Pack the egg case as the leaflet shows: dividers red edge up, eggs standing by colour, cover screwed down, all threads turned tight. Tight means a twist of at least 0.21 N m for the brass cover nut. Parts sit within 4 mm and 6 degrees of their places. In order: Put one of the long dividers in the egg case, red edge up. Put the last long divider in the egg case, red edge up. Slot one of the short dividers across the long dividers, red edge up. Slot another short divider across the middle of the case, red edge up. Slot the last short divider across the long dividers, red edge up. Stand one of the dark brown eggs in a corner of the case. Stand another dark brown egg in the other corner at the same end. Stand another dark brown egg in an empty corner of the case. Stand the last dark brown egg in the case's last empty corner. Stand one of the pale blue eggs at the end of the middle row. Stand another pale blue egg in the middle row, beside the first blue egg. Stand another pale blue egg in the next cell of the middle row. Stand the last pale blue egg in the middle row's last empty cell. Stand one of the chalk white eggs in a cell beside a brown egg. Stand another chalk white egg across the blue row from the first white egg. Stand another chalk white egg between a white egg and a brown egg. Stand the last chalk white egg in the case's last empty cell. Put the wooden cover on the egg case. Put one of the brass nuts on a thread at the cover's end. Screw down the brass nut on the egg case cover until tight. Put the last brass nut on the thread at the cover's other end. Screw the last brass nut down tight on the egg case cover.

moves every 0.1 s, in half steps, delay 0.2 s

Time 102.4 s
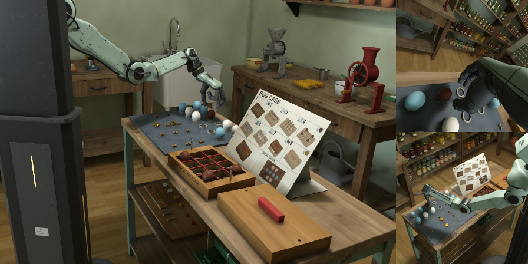C522 R524643708500600499597500476046t519524649i531588650m508589650r487548580e435588647

hold
hold
hold
R500518500t500501500i499499500m500498500
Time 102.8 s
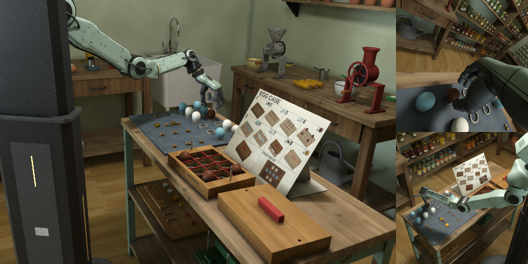C522 R524645709500600500597500476046t519524649i531588650m508589650r487548580e435587648

R499534503i499500500m500499500
R499536503t500505499i499498500m500497499r500500499
R501528502t500501500i500499500m500498500r500500501
R500518500t500504500i500496500m500497500r500500501
